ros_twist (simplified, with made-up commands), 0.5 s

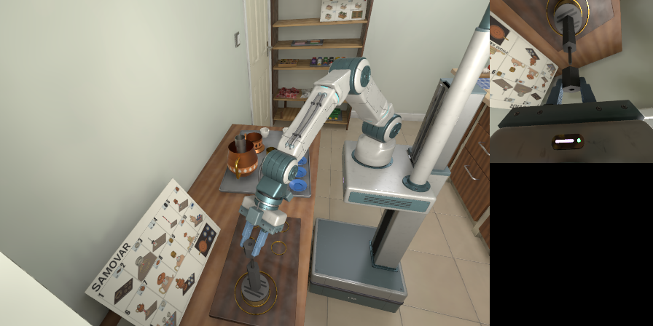R 437 624 273, 26 50 -82, -89 45 0, 31. Camera 304 965 827, 27 -75 -61, -96 -28 -8

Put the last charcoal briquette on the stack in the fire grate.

twist: {linear: {x: 0.001, y: 0.000, z: -0.047}, angular: {x: 0.00, y: 0.00, z: -0.02}}
gripper: {position: 0.021}
